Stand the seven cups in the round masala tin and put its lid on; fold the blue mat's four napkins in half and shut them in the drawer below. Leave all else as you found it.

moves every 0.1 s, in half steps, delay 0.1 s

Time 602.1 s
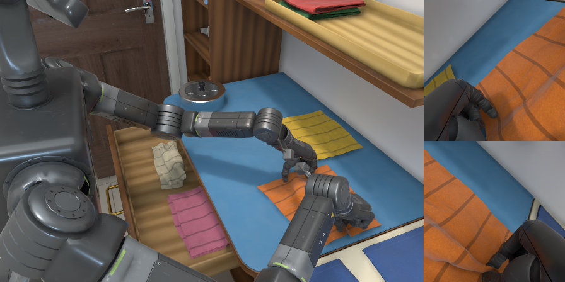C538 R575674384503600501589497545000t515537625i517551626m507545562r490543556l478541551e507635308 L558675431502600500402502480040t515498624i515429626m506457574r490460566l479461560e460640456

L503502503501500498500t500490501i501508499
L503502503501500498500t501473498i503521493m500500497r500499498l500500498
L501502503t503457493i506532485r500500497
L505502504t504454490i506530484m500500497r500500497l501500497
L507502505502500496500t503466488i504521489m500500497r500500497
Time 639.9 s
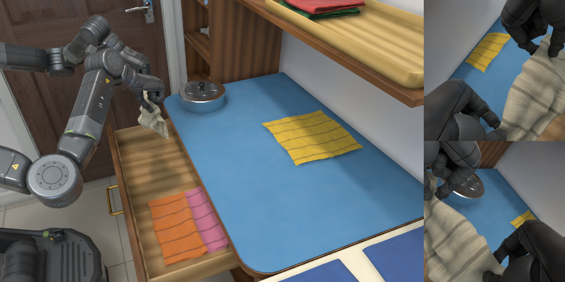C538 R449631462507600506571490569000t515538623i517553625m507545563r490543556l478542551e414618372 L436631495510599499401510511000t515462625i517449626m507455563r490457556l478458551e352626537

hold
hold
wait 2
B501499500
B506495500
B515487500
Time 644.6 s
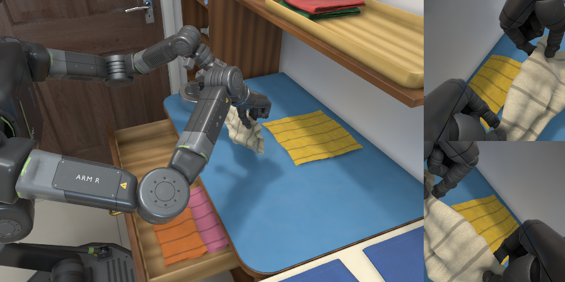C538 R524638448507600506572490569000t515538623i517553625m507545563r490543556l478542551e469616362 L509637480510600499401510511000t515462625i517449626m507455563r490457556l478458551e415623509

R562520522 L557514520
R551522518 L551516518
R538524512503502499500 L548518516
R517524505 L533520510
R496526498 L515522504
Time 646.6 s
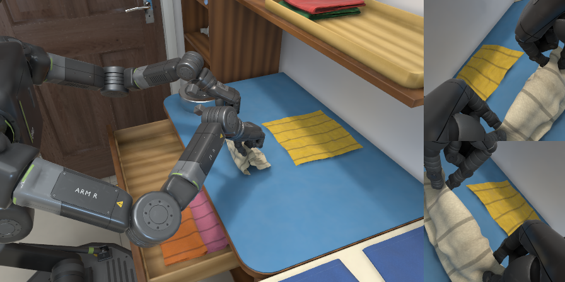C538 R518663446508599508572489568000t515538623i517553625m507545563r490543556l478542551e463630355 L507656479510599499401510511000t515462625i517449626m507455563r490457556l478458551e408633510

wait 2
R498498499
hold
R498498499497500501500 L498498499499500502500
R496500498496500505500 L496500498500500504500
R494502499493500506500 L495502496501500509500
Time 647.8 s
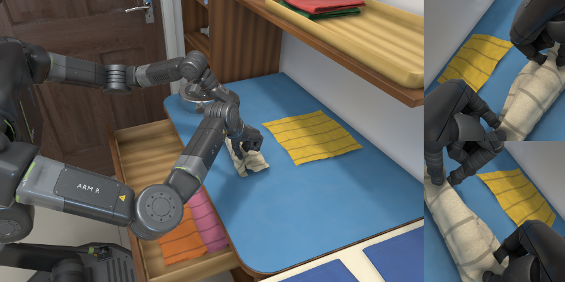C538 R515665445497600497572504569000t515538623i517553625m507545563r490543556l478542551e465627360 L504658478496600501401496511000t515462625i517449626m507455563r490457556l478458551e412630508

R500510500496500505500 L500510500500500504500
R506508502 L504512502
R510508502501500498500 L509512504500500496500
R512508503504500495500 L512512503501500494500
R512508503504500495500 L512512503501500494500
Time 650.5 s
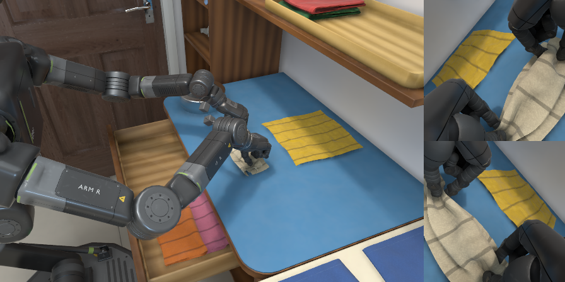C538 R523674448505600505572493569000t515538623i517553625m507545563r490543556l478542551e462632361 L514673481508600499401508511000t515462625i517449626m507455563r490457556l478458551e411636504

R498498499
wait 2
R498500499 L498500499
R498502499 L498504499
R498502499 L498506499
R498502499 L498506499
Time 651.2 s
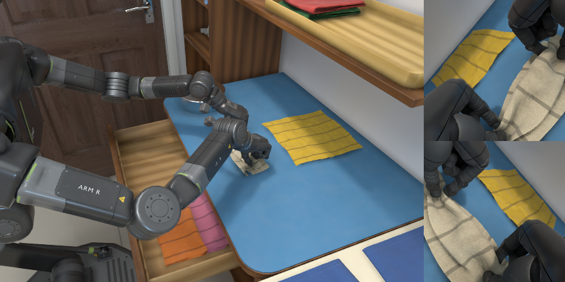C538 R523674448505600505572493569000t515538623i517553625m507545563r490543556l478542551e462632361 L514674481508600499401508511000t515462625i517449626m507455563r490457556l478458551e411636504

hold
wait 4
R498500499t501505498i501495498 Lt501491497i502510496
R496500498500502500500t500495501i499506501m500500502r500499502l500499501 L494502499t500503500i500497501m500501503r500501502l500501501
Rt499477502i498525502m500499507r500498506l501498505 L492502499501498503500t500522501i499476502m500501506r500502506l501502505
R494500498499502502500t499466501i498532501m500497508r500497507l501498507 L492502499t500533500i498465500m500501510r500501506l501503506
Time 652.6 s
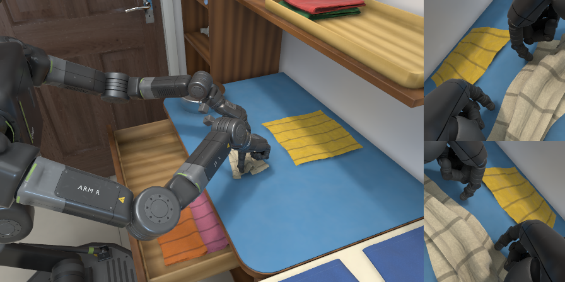C538 R522674447504600504574494567053t517499623i515590625m507543574r490540565l478540558e462632361 L512674481506600499401506509053t516501624i515410626m507456574r490459563l478461559e410636504

R495500496500502500500t500494499l501499501 Lt498506498r500500502
R495500496500502500500t499499500 L491498501500498500500t499501500
R495498496499502502500t498503500 L492498499500498500500t498498501r500501501
R495498496t497505500 L492498499500498500500t499495501r500501501
R497498497500502500500t497506500 L492498499499498502500t499494501
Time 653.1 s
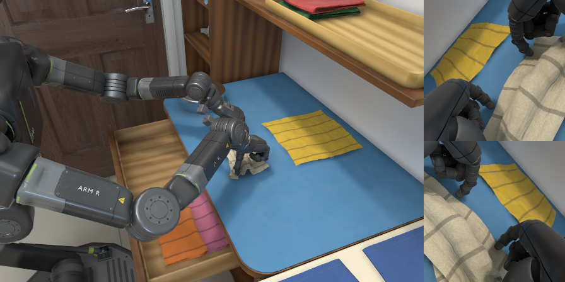C538 R521675446503600503575496566058t516494622i515590625m507543575r490540566l479539560e462632361 L510675481505600500400505507059t515507622i515410625m507456574r490459566l478461560e409637505

R497498497t498507501 Lt499493501
R496498498500502500500t499507501 L494498498500498500500t499493501
R494500498 L493498497
R494500498500502500500t499504500 L492500499t500496500
Rt500503500 L492500499500498500500
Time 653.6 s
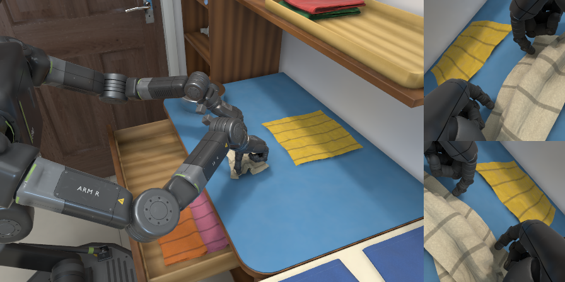C538 R521675445502600503576496565050t514502623i515590625m507543575r490540566l479539560e462633360 L509675481504600500400504506050t514498623i515410625m507456574r490460566l478461560e408638505

R497500497 L492500499t501498500
R495500496500502500500t501503500 L494500499
L494500499499498502500t502499501
R494500498 L492500499
R494500498500502500500t501501501 L492500499t503501501
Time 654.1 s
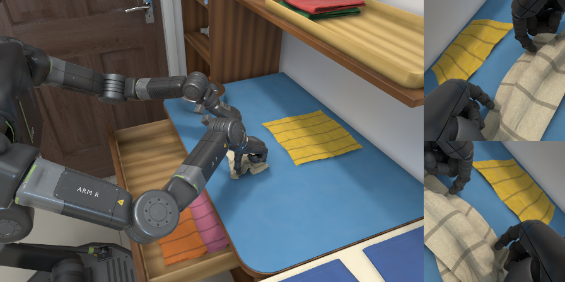C538 R520675445502600502577497564046t514506623i515590625m507543575r490540566l479539560e462633359 L507675481502600499400502504046t514494624i515410625m507456574r490460566l478461560e407638506

R494500498t502501501e503494499 L492500499502498501500
Re503494497 L492500499
R494500498500502500500t503498500 L492500499500498500500t502504500
L492500499
R496500498t504496500 Lt502504500
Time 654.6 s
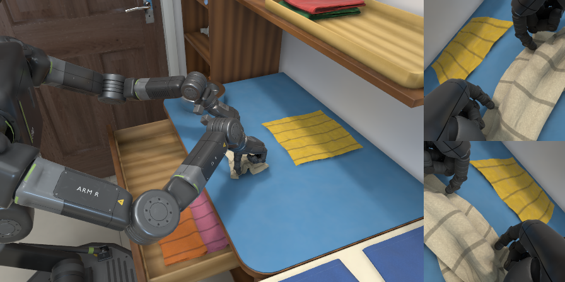C538 R519675444502600502578498562044t514508624i515590625m507543575r490540566l479539560e462632359 L506675481502600500400502503045t515493624i515410625m507456574r490460566l478461560e406639506

Lt502505499
Rt503496500
Rt502496500 Lt501505499
hold
Rt502496500
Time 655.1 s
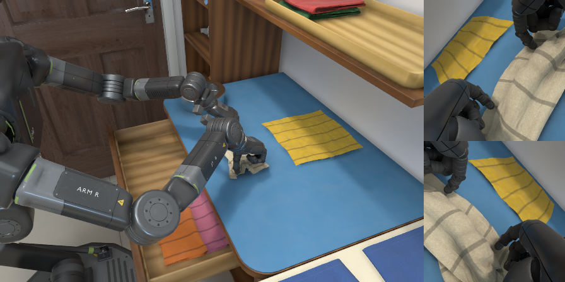C538 R519675444502600502578498562046t516506624i515590625m507543575r490540566l479539560e462632359 L505675481502600500400502503048t516496623i515410625m507456574r490460566l478461560e406639506

R496494498 L497494501
R496488498t501496500 L497486501501498498500t502502500
R498476499501502498500t499498501 L497476501t501500501
R497468497502504496500t498500501 L495468502500496496500t499499501
R497466492506510492500t498501500 L492466509499490491500t498499501
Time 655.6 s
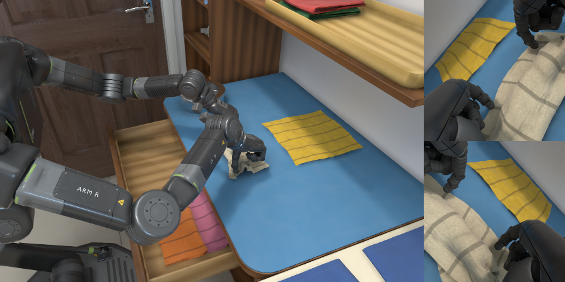C538 R519671444503600502579497561050t517502624i515590625m507543575r490540566l479539560e462631358 L505671481503600500400503501050t517498624i515410625m507456574r490460566l478461560e406638507

R494466489507516488500 L488466517502484486500t498499500
R491468485508520486500 L485468524502480481500
R491472485511522485500t499500500 L484470528502478481500
R494476489510518487500 L485476524502482486500
R495482491507512490500 L492482514500488489500e485504509
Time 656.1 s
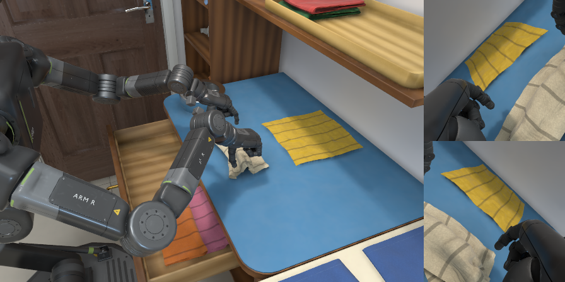C538 R518663441516598509587482546049t515503624i515590625m507543575r490540566l479539560e460635352 L502663487518598503403518484049t515497624i515410625m507456574r490460566l478461560e399641511

R498490495502508494500 L495492507501492494500e492500508
Le498500504
hold
hold
B501500500
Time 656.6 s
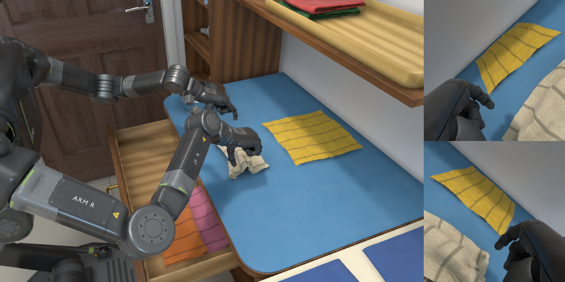C538 R518662440519598509588479543049t515503624i515590625m507543575r490540566l479539560e460635352 L502662488521598504404521481049t515497624i515410625m507456574r490460566l478461560e398641512

B509500500
B522501500
B534502499
B539502499
B535502499
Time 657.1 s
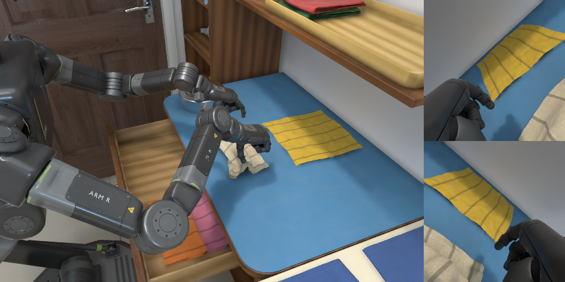C538 R530662445519598509588479543049t515503624i515590625m507543575r490540566l479539560e472635357 L514662493520598504404521481049t515497624i515410625m507456574r490460566l478461560e410641517

B525501500
hold
hold
hold
hold
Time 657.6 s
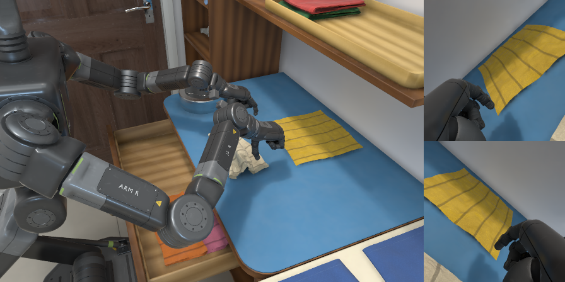C538 R535661446519598509588479543049t515503624i515590625m507543575r490540566l479539560e477635358 L519661495521598504404521481049t515497624i515410625m507456574r490460566l478461560e416641519

hold
hold
L500498500
hold
hold
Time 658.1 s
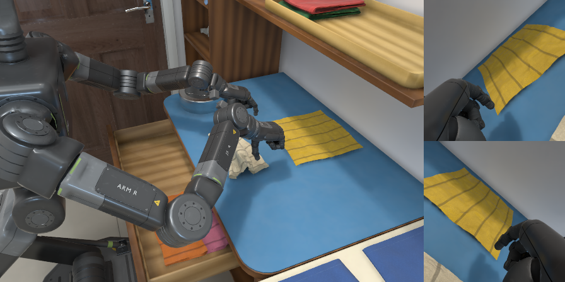C538 R536662447519598509588479543049t515503624i515590625m507543575r490540566l479539560e478635359 L520662495520598504404521481049t515497624i515410625m507456574r490460566l478461560e416641519

hold
R503504503500498500500 L498504495500504500500
R506510507500494500500 L498512490500506500500
R511516511500490500500 L497520488500510500500
R514522513500486500500 L496522485500512500500
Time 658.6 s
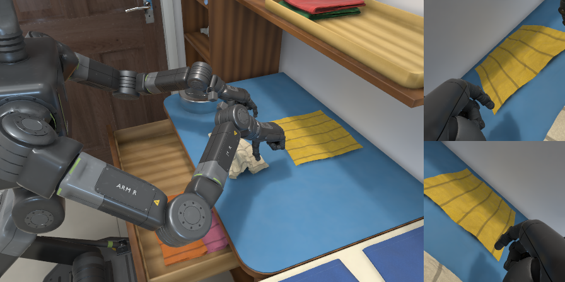C538 R537665448518598510586480546049t515503624i515590625m507543575r490540566l479539560e478635360 L519665493521598503403521485049t515497624i515410625m507456574r490460566l478461560e415642519

R513522514500486500500 L494524484500514500500
R512520514501488498500 L494524484500512500500
R508516508501492498500 L496518489
R501514503 L498512495500502500500
R500510500 L498508499
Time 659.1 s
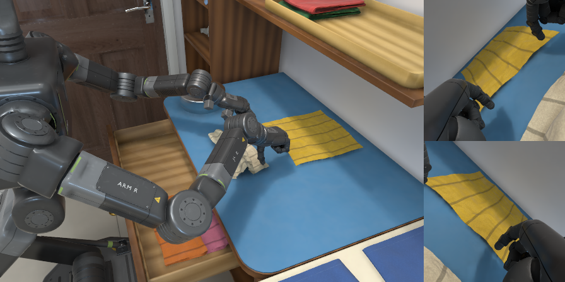C538 R540670451517598511582479554049t515503624i515590625m507543575r490540566l479539560e477636361 L519671490520598501402520493049t515497624i515410625m507456574r490460566l478461560e413644518

R498510499 L498508499
R498508499 L500508500
R498508499 L500506500
R501504498 L502502501
R503502499 L504502502
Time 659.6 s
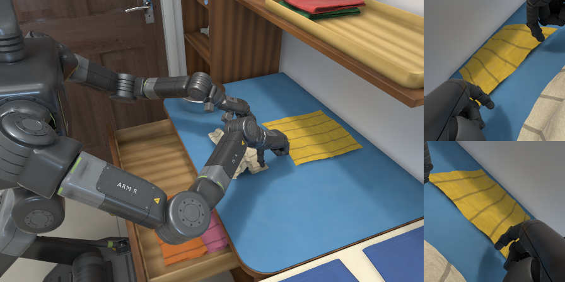C538 R540673451517598511582479554049t515503624i515590625m507543575r490540566l479539560e477637362 L519672490520598501402520493050t516497624i515410625m507456574r490460566l478461560e413644518

R508502501 L509502504
R512502503 L517502507t499498501
R514502504 L522502509
R515502504t499504501 L525502508t498494501
R520502504t499506501 L528502512t498492501
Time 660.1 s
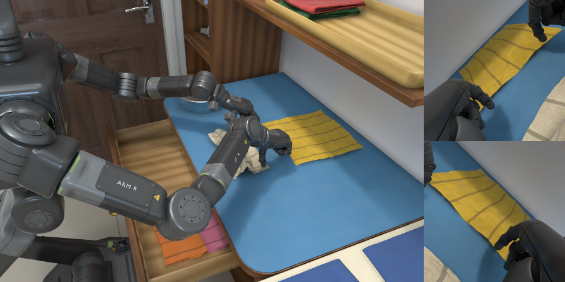C538 R543673452517598511582480554054t516498624i515590625m507543575r490540566l479539560e478635364 L523672492520598501402520493055t516503624i515410625m507456574r490460566l478461560e417643517

R524502504t498508501 L531502513t498490501
R526502505t498509501 L534502512t498490501
R524502506t498509500 L534502512t499490500
R524502506t499509500 L534502512
R525502507t499509500 L534502512t500492500
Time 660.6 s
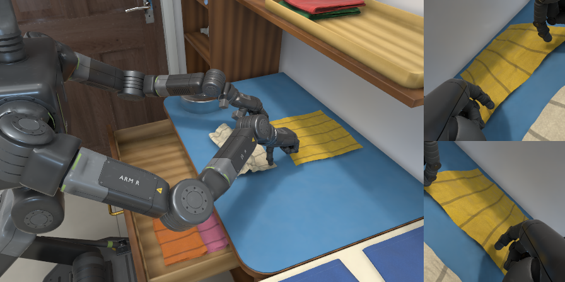C538 R549673454517598511582480554049t515503624i515590625m507543575r490540566l479539560e479633369 L532673495519598501402519493048t514496624i515410625m507456574r490460566l478461560e423639514

R524500506t499507500 L533502514
R524500506 L531500513
R524500506 L531500513
R521500507 L532500512t499496500
R517500505t500503501 L527500509
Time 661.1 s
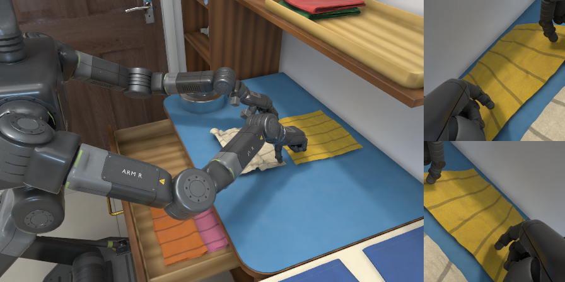C538 R555673456517598511582480554046t514506624i515590625m507543575r490540566l479539560e480630374 L540673498520598501402520493046t515494624i515410625m507456574r490460566l478461560e430635510

R514500504t500502501 L519500506t500497500
R508500501 L509500504t500498500
Lt500499500
Rt500504500
hold
R501500498 Lt500499500
R499494497t500503500 L498494499
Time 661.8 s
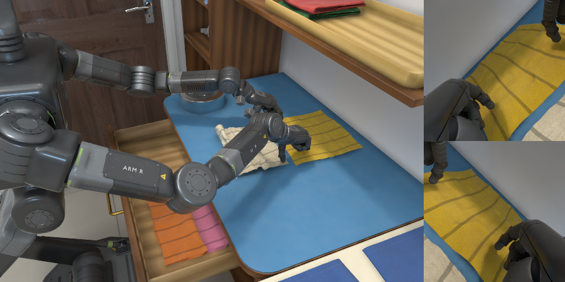C538 R557673457517598511582480554048t515504624i515590625m507543575r490540566l479539560e481629376 L543673499520598501402520493047t515495624i515410625m507456574r490460566l478461560e432633509

R499486497 L498488499t500500501
R494474498t500499500 L496474498
R486464496t500497500e509488484 L488464497t500502500
R471462487 L471464492
R455468478 L455470487e471508531
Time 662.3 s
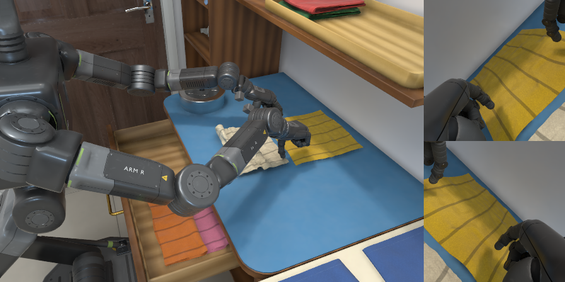C538 R554666455518598511582479554048t515504625i515590625m507543575r490540566l479539560e482628371 L541667499521598501402521493048t515496625i515410625m507456574r490460566l478461560e430634512

R439476474 L440474483e461514535
R432484471499502502500 L432482482500498500500e454520530
R428492471499504502500 L428490480500496500500
R426498470500506500500 L424498479500494500500
R426502470500506500500 L425502477499494502500
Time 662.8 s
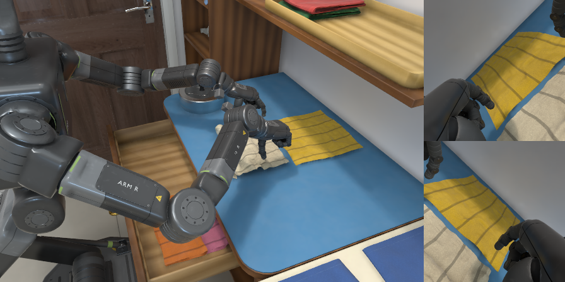C538 R536663448518598511583479551048t515504625i515590625m507543575r490540566l479539560e478634357 L522663494521598502403521491048t515496624i515410625m507456574r490460566l478461560e417640520

R426502470499508502500 L427502477499494502500
R426504470499508502500 L426502479500492500500
R429502472500506500500 L429502478500492500500
R444502478500504500500 L444500483
R461502485499504502500 L463500489501496503500
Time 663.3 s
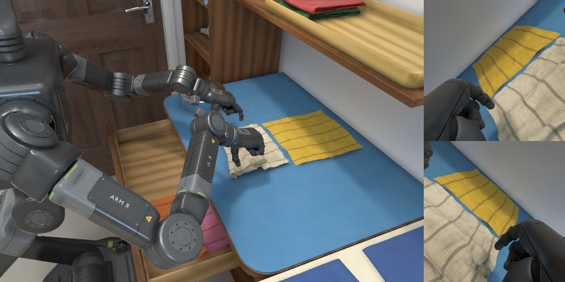C538 R518664441519598510586478546048t515504625i515590625m507543575r490540566l479539560e472640348 L504664489521598503404522485048t515496624i515410625m507456574r490460566l478461560e405645523

R481500494e500498496 L483500495
L494500498
hold
hold
R499502502500496500500 L505502498500502500500
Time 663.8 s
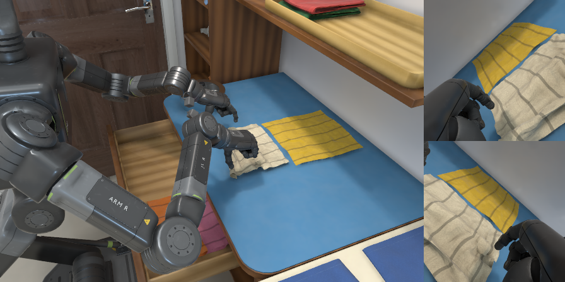C538 R516664440518598510587479545048t515504625i515590625m507543575r490540566l479539560e472640348 L502664488520598504404521484048t515496624i515410625m507456574r490460566l478461560e404646523

R501510507500494500500 L512506497500506500500
R505520513500490500500 L519514495500510500500
R507522518499486497500 L527518494501512498500
R506520516499488497500 L527518494499510497500
R503516508500494500500 L519516495498508499500
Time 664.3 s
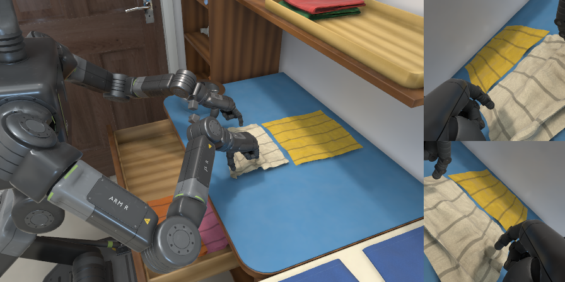C538 R517669444518598511582479553048t515504625i515590625m507543575r490540566l479539560e472640349 L508668487521598502403521491048t515496624i515410625m507456574r490460566l478461560e407646521

R499512502 L511514496500506500500
R497510501 L505510498
R498510499 L500510500
R498508499 L498512499t500501500
R498504499 L498508499
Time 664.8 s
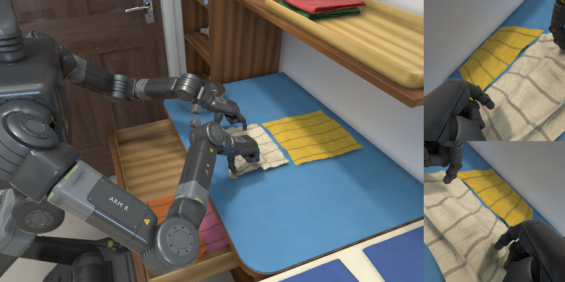C538 R517672444517598511582479554048t515504625i515590625m507543575r490540566l479539560e471642349 L510672487521598501402521494048t515496624i515410625m507456574r490460566l478461560e407646520

R496502498 L496504498
R493502497 L492504499e495498507
R489502495 L488504497
R487502494 L483502495
R483502493t501496499 L475502493t500504500
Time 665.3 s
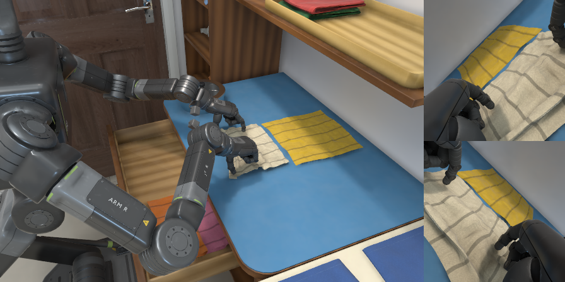C538 R516672443518598511582479554045t514507625i515590625m507543575r490540566l479539560e471642348 L508673486521598501402521494046t515494624i515410625m507456574r490460566l478461560e406646521

R478502491t501494499 L471502492
R476502490 L467502490t500505500
R474502489t501493500 L463502489t501506500
R474502489t501493500 L461502490t501507499
R474502489500498500500t501493500 L461502490
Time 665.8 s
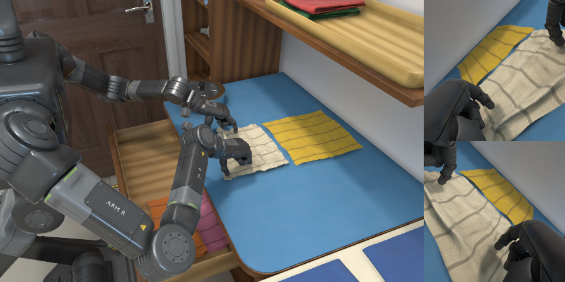C538 R510672441518598511582479554046t515506624i515590625m507543575r490540566l479539560e469643345 L499672484521598501402521494047t515495625i515410625m507456574r490460566l478461560e400648523

R475502487t501493499 L462502488t501507499
R473502486500500500500t501492499 L462502488
R474502489e495500487 L461502490
R478502491 L467502490
R483502493 L475502492
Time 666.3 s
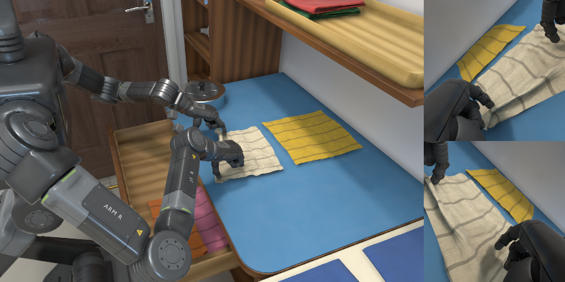C538 R505672439518598511581479554049t515503624i515590625m507543575r490540566l479539560e467644342 L490672481521598501402521494050t515497624i515410625m507456574r490460566l478461560e394649524

R489502495 L485502496
hold
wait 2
R497496497 L498498499501500498500
R499488497t500496500 L496492498501500494500t500504500
R502478496t500498500 L496484498500500489500
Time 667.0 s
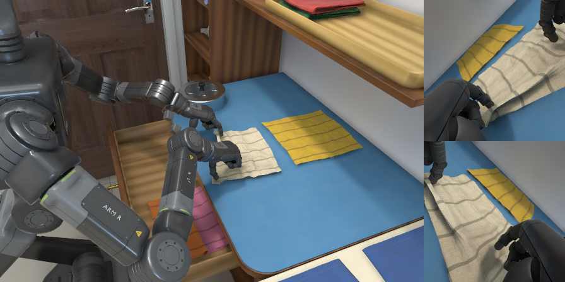C538 R504672438517598511581479554052t516500624i515590625m507543575r490540566l479539560e467644342 L489672481522598501403522494051t515499624i515410625m507456574r490460566l478461560e392650524

R504470495t499503501 L498478499501500487500t500498500
R510470487t499504500 L503480497501500487500t500496500
R518474477500502500500 L511484496500500489500
R525482467500504500500t500502500 L518492493501500492500
R529486462500504500500 L525498491501500494500
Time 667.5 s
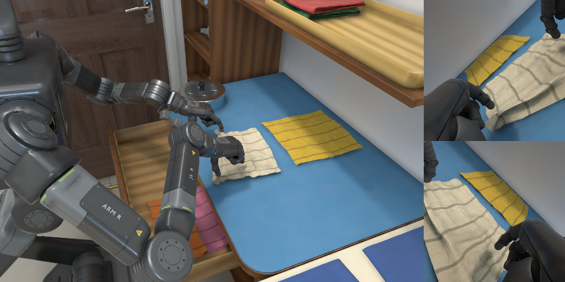C538 R507666435518598511582479554049t515503624i515590625m507543575r490540566l479539560e469640338 L491668480532595502405532494050t515498624i515410625m507456574r490460566l478461560e391651523

R533486460500504500500 L530502491500500496500
R532486461500506500500 L531502489500500496500e523502488
R524488469 L528502490500500496500
R516492478 L527502492501500494500
L527500492
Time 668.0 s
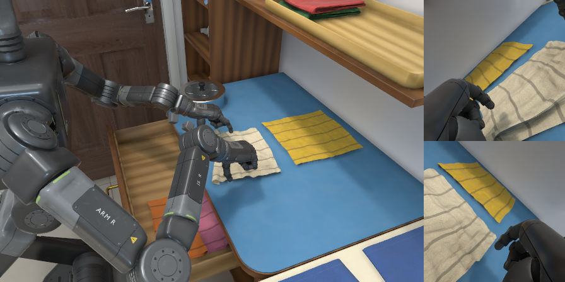C538 R515663425518598510584479551049t515503624i515590625m507543575r490540566l479539560e468636331 L499669478536593502407536494049t515497624i515410625m507456574r490460566l478461560e397652520

L523500492
R498498499 L519500497501500498500
L515500500
L513498499
R497498501 L514498497
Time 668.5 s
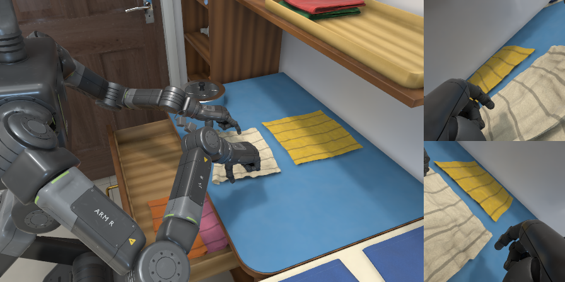C538 R515663424518598510584479550049t515503624i515590625m507543575r490540566l479539560e468636331 L505670477537593502407537494049t515497624i515410625m507456574r490460566l478461560e401652517

L515498500
L513498499
L512500498
L510500498
L506500501
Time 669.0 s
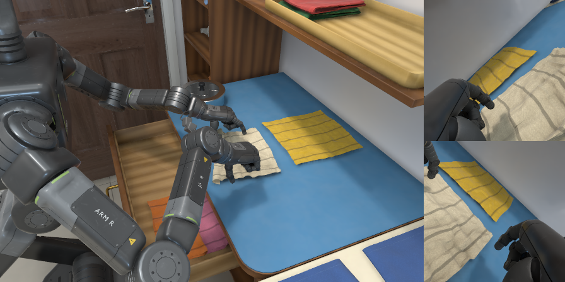C538 R515663424518598510584479550049t515503624i515590625m507543575r490540566l479539560e468636331 L509670476537593502407537494049t515497624i515410625m507456574r490460566l478461560e404652516

L502502501
L498504499
L498504499
L496502500
L494502499t500499501
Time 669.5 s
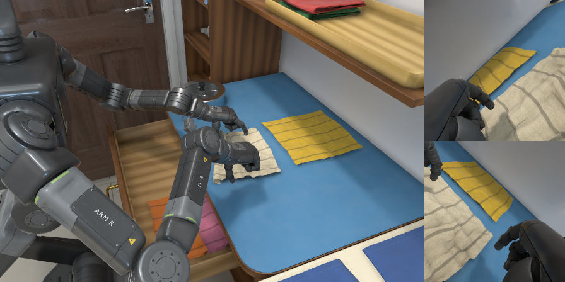C538 R515663424518598510584479550049t515503624i515590625m507543575r490540566l479539560e468636331 L510671476537593502407537495049t515497624i515410625m507456574r490460566l478461560e404652515

L489502500
L485502500
L483502499t501503500
L481502498
L479500498t501506499
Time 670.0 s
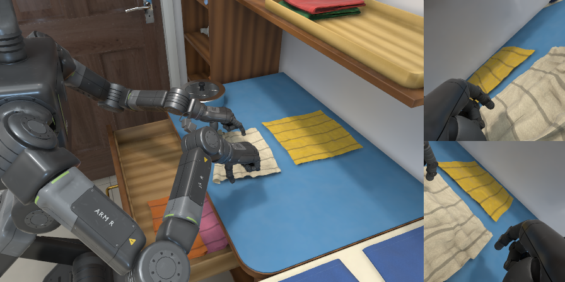C538 R515663424518598510584479550049t515503624i515590625m507543575r490540566l479539560e468636331 L507671476537593502407538494045t515492625i515410625m507456574r490460566l478461560e401653516

L477500497t501507499
L475500498t500507499
L473502497t500507499
L472502499e481500509
L470502498e480500511
